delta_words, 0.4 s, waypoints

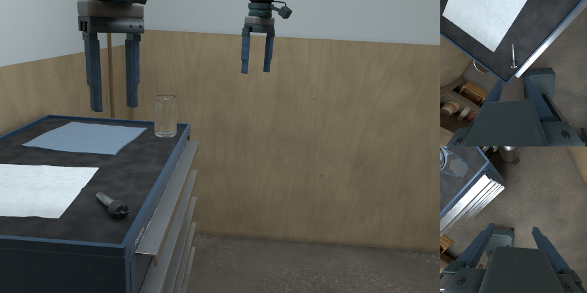R 108 119 1064, 0 100 0, 75 0 66, 80. L -151 119 544, 0 100 0, 74 0 67, 46. Camera 1276, 2 32 95, 100 -5 0

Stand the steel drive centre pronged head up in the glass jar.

R down 108 L down 109
